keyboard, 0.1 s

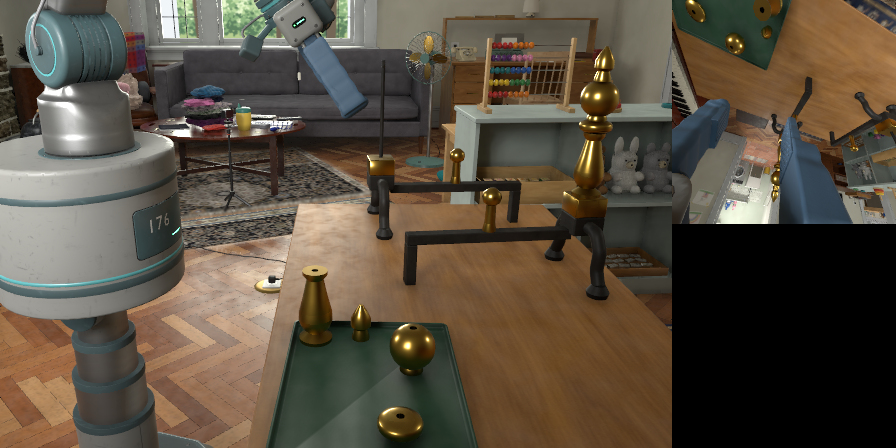R 16 121 838, 55 83 7, -12 -1 99, 65. Base. Camera 439, 0 34 94, 100 0 0

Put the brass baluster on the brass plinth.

> a10 f18 s12 q5
